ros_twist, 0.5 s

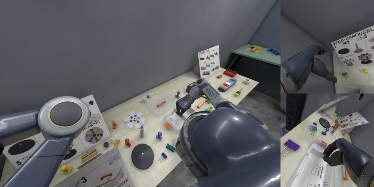R 288 -520 84, 0 10 -99, 9 99 10, 0, tips 15 39 124, 24 51 125, 7 52 125, -10 43 56, -22 42 51. L 434 318 374, 0 1 -100, -94 -34 0, 96, tips 15 12 123, 21 -106 124, 4 -106 125, -13 -107 122, -28 -104 102. Base. Camera 101 -50 668, 60 -42 -68, -57 -82 0

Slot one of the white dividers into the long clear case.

right_twist: {linear: {x: 0.001, y: 0.002, z: -0.027}, angular: {x: 0.00, y: 0.00, z: 0.00}}
right_gripper: {position: 0.000}
right_thumb: {thumb_x: 0.000, thumb_y: 0.000, thumb_z: 0.000}
right_index: {index_x: 0.000, index_y: 0.000, index_z: 0.000}
right_middle: {middle_x: 0.000, middle_y: 0.000, middle_z: 0.000}
right_ring: {ring_x: 0.000, ring_y: 0.000, ring_z: 0.000}
right_little: {little_x: 0.000, little_y: 0.000, little_z: 0.000}
left_twist: {linear: {x: 0.000, y: 0.000, z: 0.000}, angular: {x: 0.00, y: 0.00, z: 0.00}}
left_gripper: {position: 0.096}
left_thumb: {thumb_x: 0.000, thumb_y: 0.000, thumb_z: 0.000}
left_index: {index_x: 0.000, index_y: 0.000, index_z: 0.000}
left_middle: {middle_x: 0.000, middle_y: 0.000, middle_z: 0.000}
left_ring: {ring_x: 0.000, ring_y: 0.000, ring_z: 0.000}
left_little: {little_x: 0.000, little_y: 0.000, little_z: 0.000}
cmd_vel: {linear: {x: 0.000, y: 0.000}, angular: {z: 0.000}}
